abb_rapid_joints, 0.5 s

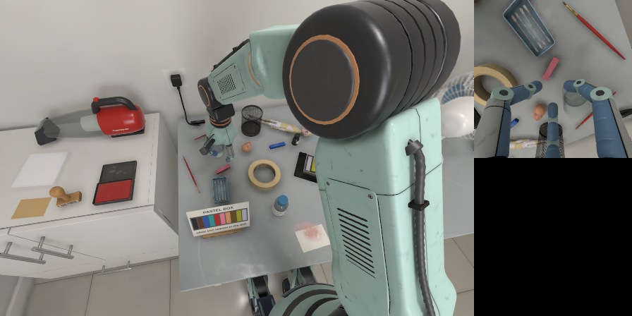R joints -20 23 98 -5 48 2, 456 172 77, -1 0 -100, 93 37 -1, 41, tips 0 -28 146, 25 14 146, -25 14 147. Torso joints 147. Base. Head -10 56. Camera 53 198 635, 55 -10 -83, -17 -98 0
MoveAbsJ [-20.2,23.4,97.9,-5.2,48.5,1.7], vmax, fine, tool0;
g_MoveTo 40.9;
Set_thumb [0.0,-28.2,146.3];
Set_index [24.7,14.0,146.4];
Set_middle [-24.8,14.3,146.6];
Set_torso [147.1];
Set_base [0.0,0.0,0.0];
Set_head [-10.1,55.9];

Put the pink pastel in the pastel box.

MoveAbsJ [-20.5,27.1,99.2,-5.6,45.1,2.7], vmax, fine, tool0;
g_MoveTo 41.0;
Set_index [24.8,14.2,146.3];
Set_middle [-24.5,13.9,146.5];
Set_base [0.0,-0.2,0.0];
